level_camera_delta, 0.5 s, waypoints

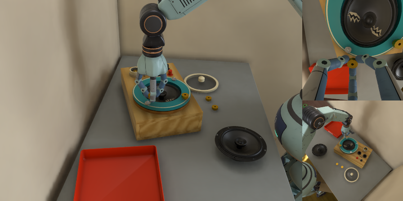R 5 525 778, 0 100 0, 90 0 -44, 19, tips 0 -18 146, 15 8 146, -15 9 146. Base. Camera 688, 0 58 82, 100 -1 0

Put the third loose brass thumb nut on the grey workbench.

R549495444500591499485t500509496i488494494m511494495 B500500500
